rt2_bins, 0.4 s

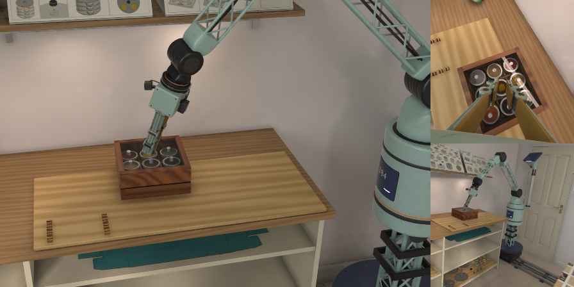R 933 -136 138, 30 -19 -94, -53 -85 0, 22. Camera 1190 1565 1066, -24 -85 -47, -97 26 2

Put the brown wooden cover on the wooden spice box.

0 128 128 124 128 128 128 253
